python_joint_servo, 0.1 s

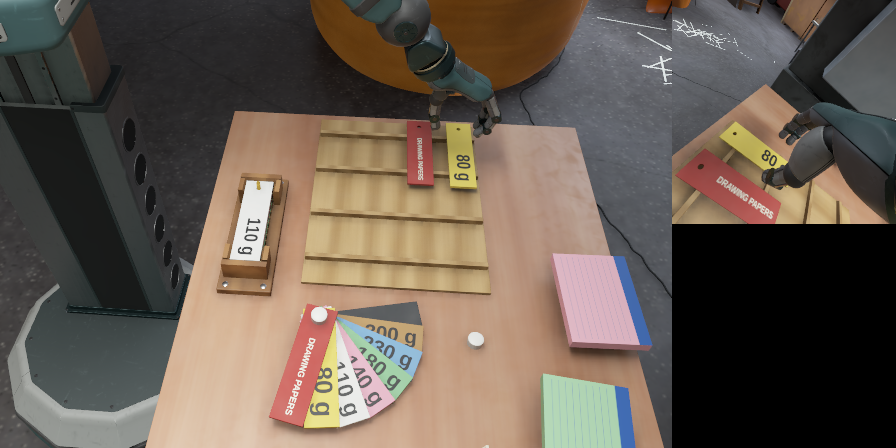R joints -97 80 54 10 7, -45 725 914, -8 -2 -100, -1 100 -2, 53, tips 15 13 125, 21 81 126, 4 80 125. Torso joints 840. Base. Camera 754 577 1583, -65 -4 -76, -7 100 1
arm.servo_j([-1.688, 1.397, 0.949, 0.168, 0.129])
arm.gripper.move(0.053)
arm.move_thumb(0.015, 0.013, 0.125)
arm.move_index(0.021, 0.081, 0.126)
arm.move_middle(0.004, 0.080, 0.125)
torso.move(0.840)
base.move(0.000, 0.000, 0.000)

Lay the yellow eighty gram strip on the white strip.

arm.servo_j([-1.697, 1.459, 0.815, 0.231, 0.147])
arm.move_thumb(0.015, 0.012, 0.125)
arm.move_index(0.021, 0.082, 0.126)
